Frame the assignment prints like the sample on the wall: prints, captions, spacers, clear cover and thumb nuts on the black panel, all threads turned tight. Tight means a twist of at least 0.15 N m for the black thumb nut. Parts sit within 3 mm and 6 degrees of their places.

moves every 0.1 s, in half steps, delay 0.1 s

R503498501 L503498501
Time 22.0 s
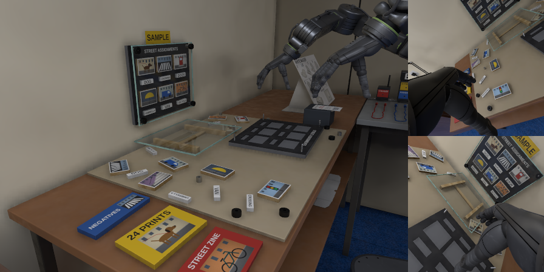C519 R563547512500600500405500531081t513490603i518589604m503590605r489590602l476588586e640492557 L574533405500600500595500469081t513510603i518411604m503410605r489410602l476412586e650498345

R503494501 L503494501
R503480501e499484498 L503480501e498482501
R503462501e500466500 L503462501e498466501
R503444501e500450500 L503444501e498452501
R503436503e500446500 L505436502e496448500
R503436503e500444500 L505436502e496446500
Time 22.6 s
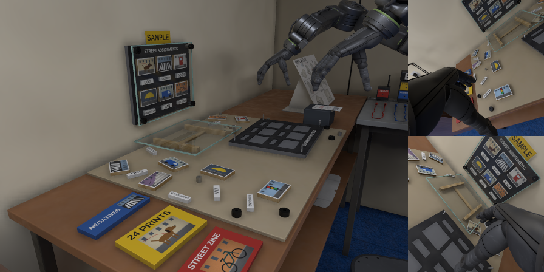C519 R563541512500600500405500531081t513490603i518589604m503590605r489590602l476588586e640485557 L574527405500600500595500469081t513510603i518411604m503410605r489410602l476412586e650491346

R503440501e499444498 L503440501e498444501
R503446501e499446498 L503446501e498446501
R503452501e497450499 L503452501e498448501
R503464501e496458500 L503464501e499454498
hold
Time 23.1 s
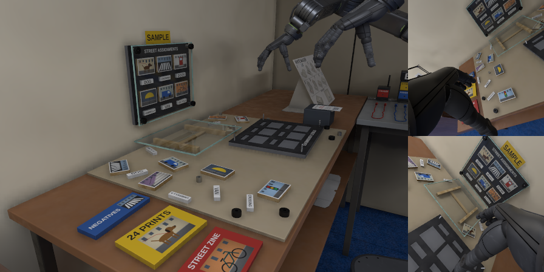C519 R563530512500600500405500531081t513490603i518589604m503590605r489590602l476588586e640474557 L574516405500600500595500469081t513510603i518411604m503410605r489410602l476412586e650480346

L503490501
hold
hold
hold
Lr500501500
Li501500500r500515501l500505502
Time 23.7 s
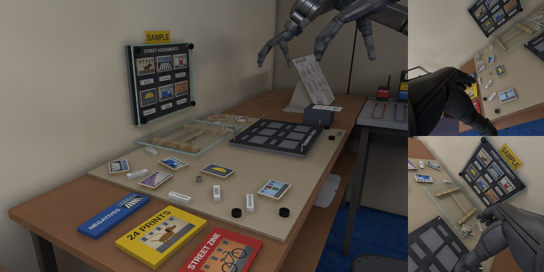C519 R563528512500600500405500531081t513490603i518589604m503590605r489590602l476588586e640473557 L574514405500600500595500469081t513510603i518411604m503410605r489410602l476412586e650479345

Li502500500m501500500r500540492l503528506
Lm502500500r502553468l506550491
Lr502539454l506548467
Ll502527462
Ll501505473
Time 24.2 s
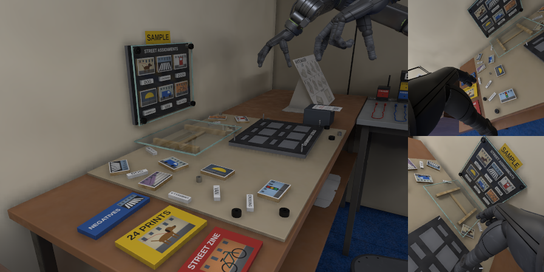C519 R563528512500600500405500531081t513490603i518589604m503590605r489590602l476588586e640473557 L574514405500600500595500469081t513510603i520411604m505410605r491467561l482469561e650479345

Ll500499492
Ll501500498
Rr500499500 Lr500499499l501500498
Ri501500500m501500500r500485501l500495502 Ll501500498
Ri502500500r501459492l503472506
Rm502500500r502447467l506450491
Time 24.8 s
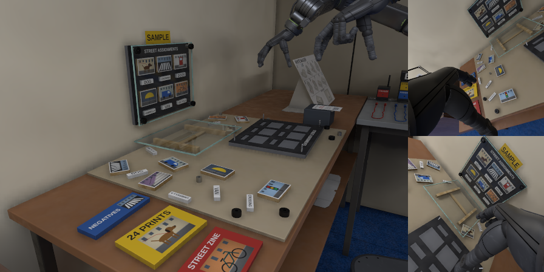C519 R563528512500600500405500531081t513490603i519589604m504590605r490572603l477579589e640473557 L574514405500600500595500469081t513511603i520411604m505410605r491466556l482468551e650479345

Rr502462457l506452467
Rr501485466l501474462
Rr501498485l501494475
Rr500499494l501501490
Rr500500496l501500496
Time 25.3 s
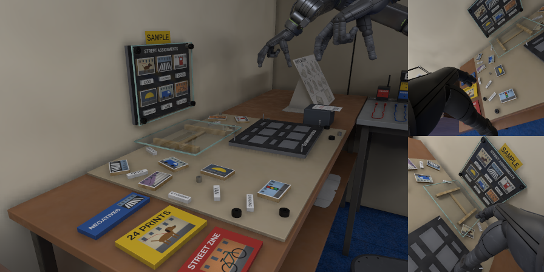C519 R563528512500600500405500531081t513489603i520589604m505590605r492533559l482532553e640473557 L574514405500600500595500469081t513511603i520411604m505410605r491466556l482468551e650479345

L505504502500504500500
L506520504501512497500e490526493
L508544512504526494500e481554487
L508570527506544493500e467584484
L510590552506564493500e446602491
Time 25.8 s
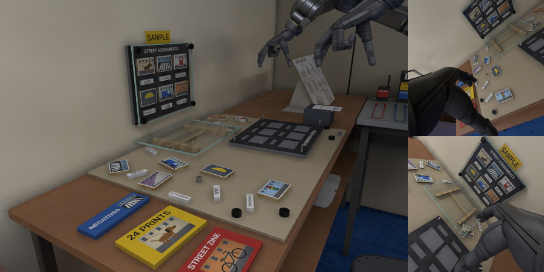C519 R563528512500600500405500531081t513489603i520589604m505590605r492533556l482532551e640473557 L575520407503600502591498458081t513511603i520411604m505410605r491466556l482468551e648485344

L515600583505582496500e426612500
L523598610504596498500
Re499500498 L528586626502600505500e402594531
L531570624500594509500e403572539
L530550607499580512500e418550541
